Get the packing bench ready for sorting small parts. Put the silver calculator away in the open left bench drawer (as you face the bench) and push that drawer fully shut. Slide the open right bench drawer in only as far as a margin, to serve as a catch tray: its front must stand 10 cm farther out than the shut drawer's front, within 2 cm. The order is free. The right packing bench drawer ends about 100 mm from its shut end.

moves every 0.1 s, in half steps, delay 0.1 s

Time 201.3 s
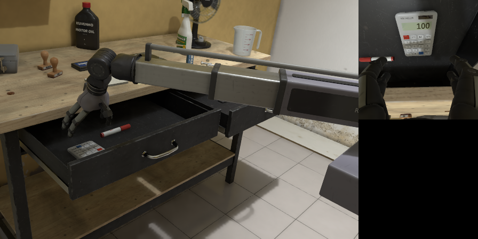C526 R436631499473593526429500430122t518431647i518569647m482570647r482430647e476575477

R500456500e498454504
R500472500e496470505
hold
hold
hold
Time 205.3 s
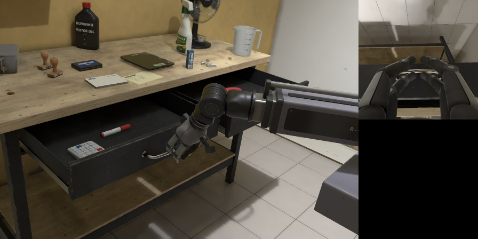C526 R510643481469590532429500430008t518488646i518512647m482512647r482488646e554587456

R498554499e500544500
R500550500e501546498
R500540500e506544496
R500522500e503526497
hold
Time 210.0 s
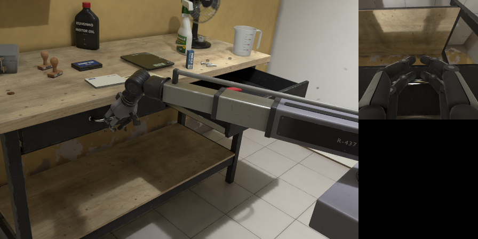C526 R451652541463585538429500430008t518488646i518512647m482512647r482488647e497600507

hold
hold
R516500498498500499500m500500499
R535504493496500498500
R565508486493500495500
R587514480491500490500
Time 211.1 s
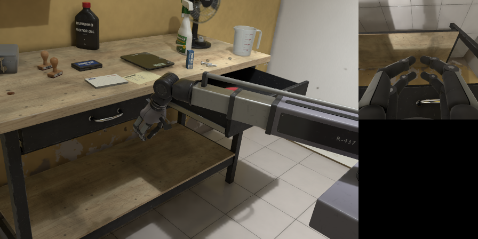C526 R483657534472592528429499430008t518488646i518512647m482512646r482488647e520600505

R607512474488500486500
R605512477488500486500
R605512477488500488500
R608510476487500486500
R608508476485500485500
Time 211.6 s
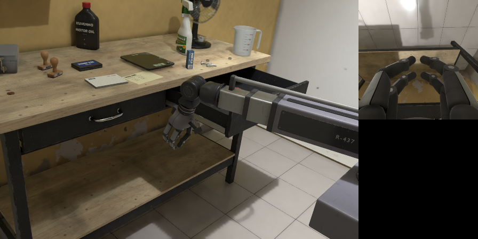C526 R511660527482597518429499430008t518488646i518512647m482512646r482488647e541600503

R606508480485500485500
R606506486487500486500
R606504495488500486500
R610504503488500486500
R607502513489500489500
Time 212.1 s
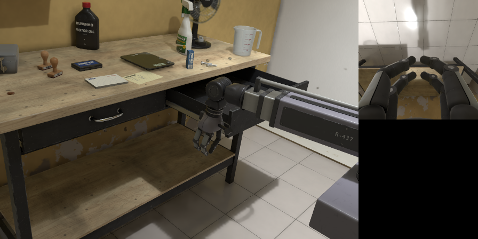C526 R540661523494600505429500430008t518488646i518512647m482512646r482488647e561600504

R608502522491500490500
R603500533494500493500
R601500543496500494500
R595500551499500497500
R592500559502500501500
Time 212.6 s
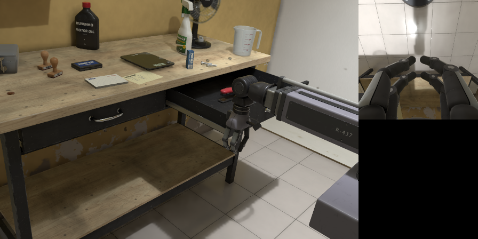C526 R568662531500600499429499430008t518488646i518512647m482512646r482488647e582600512

R588500564506502502500
R588500570507500503500
R585500571508500506500
R586500569508500508500
R586498569509500508500
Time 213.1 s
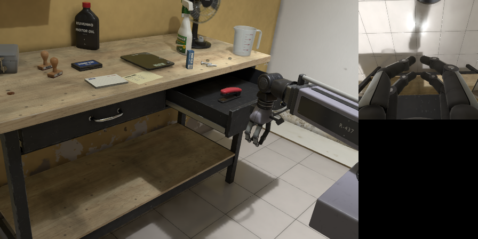C526 R591662548495600503429499430008t518488646i518512647m482512646r482488647e603600523

R584498568513500510500
R584496568515500511500
R585494566514500513500
R586490569516500513500
R586488569518502514500
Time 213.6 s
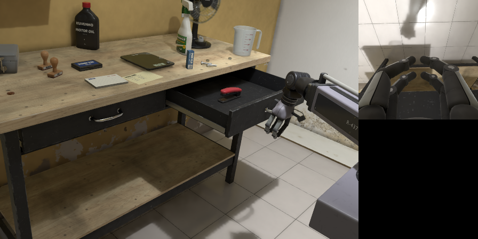C526 R614660567484598514429499430008t518488646i518512647m482512646r482488647e626600533

R587482567522502520500
R581478565523500523500
R560474569524500521500
R531476570523500518500
R502480557516500513500
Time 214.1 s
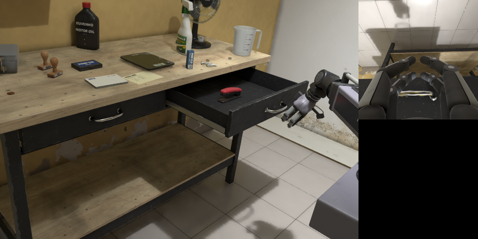C526 R632655585467589532429499430008t518488646i518512647m482512646r482488647e651600540

R485486539509500508500
R485494520
hold
hold
hold
hold
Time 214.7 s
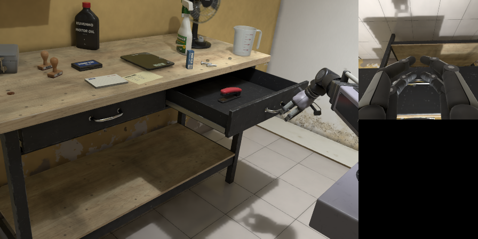C526 R631652592463585537429500430008t518488646i518512647m482512646r482488647e653600545

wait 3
R490500509500502500500
R481500518
R467500532
R454500546m500500501
R446498555r500500499
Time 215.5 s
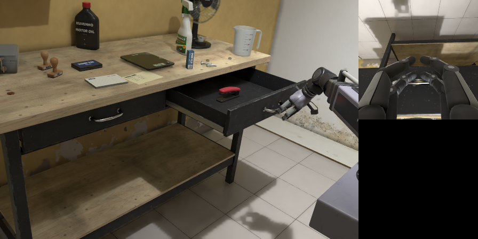C526 R627652596463585538428500430008t518488646i518512647m482512646r482488647e650600547

R442500560
R439500561
R439500561
R442498560
R443498558
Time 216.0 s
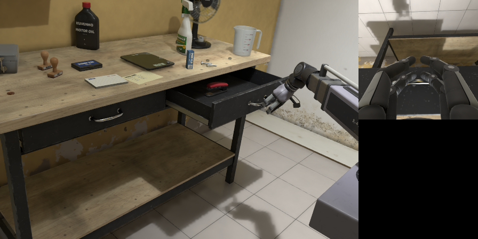C526 R613652610463585538428500430008t518488646i518512647m482512647r482488646e638600562

R443500556
R449498552
R451498549
R454500546r500500501
R459498541
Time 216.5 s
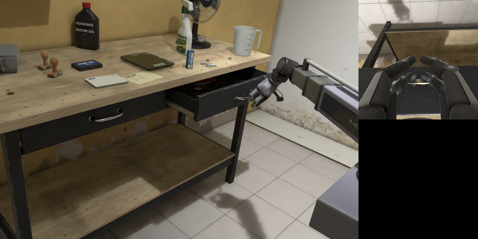C526 R599652625463585538428500430008t518488646i518512647m482512647r482488646e626600577

R465498537
R469500532m500501499
R472500529
R474500526
R478498521
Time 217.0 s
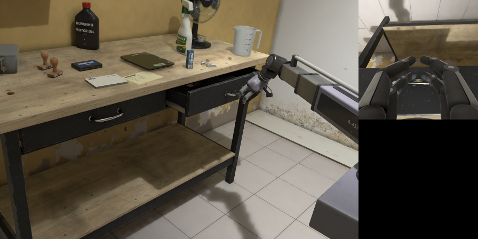C526 R590652634463585538428500430008t518488646i518512647m482512646r482488647e618600586

R482498516
R488498512r500500499
R492500508
hold
Rm500499501
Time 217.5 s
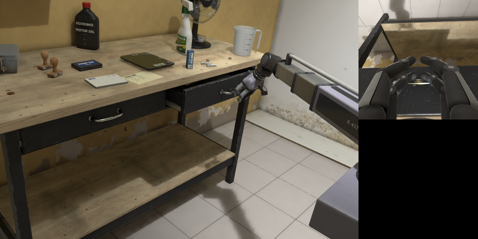C526 R586652638463585538428500430008t518488646i518512647m482513646r482488646e614600590

hold
R501498498t500497500i500504500m500503501r500497500
R507498490t500491500i500509500m500510500r500490500
R516500478t500486500i500514500m500518499r500483500
R528500460500500500500t500483500i500517500m500519499r500481500
R539500445t500483500i500518500m500518500r500482500
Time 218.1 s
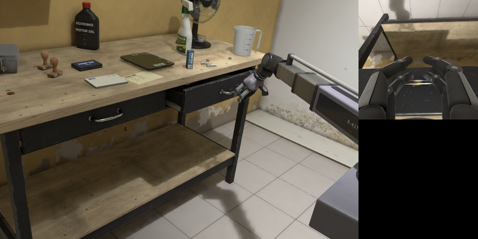C526 R587652636463585538428500430024t518480647i518519647m482521647r482479646e616600588

R547500431t500483500i500519500m500516500r500484500
R549500430t500483500i500519500m500517500r500483500
R547500431t500483500i500519500m500517500r500482500
R544500438t500482500i500518500m500518500r500482500
R530500454500500500500t500484500i500518500m500518500r500482500
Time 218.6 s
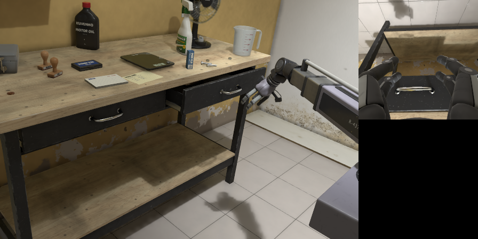C526 R599652619463585538428500430080t518452647i518548647m482548647r482452647e626600571

R520500469t500484500i500518500m500518500r500482500
R511500485t500488500i500515499m500515499r500485499
hold
Rt500495500r500497500
Rm500501500
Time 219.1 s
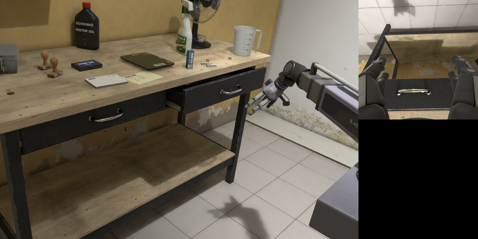C526 R604652612463584538428500430126t518429647i518573647m482573646r482427646e631600563

hold
hold
hold
R500500500
hold
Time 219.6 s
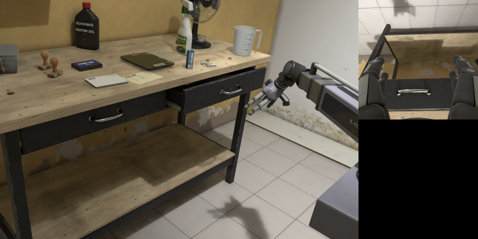C526 R604652612463585538428500430126t518426647i518574646m482574646r482426647e631600564

hold
hold
hold
hold
hold
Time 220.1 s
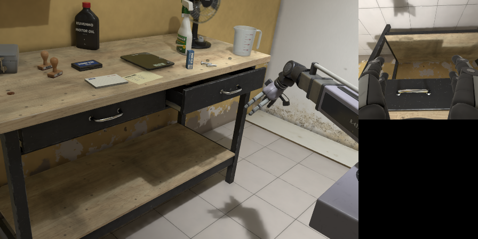C526 R604652612463585538428500430126t518426647i518574646m482574646r482426647e631600564

done
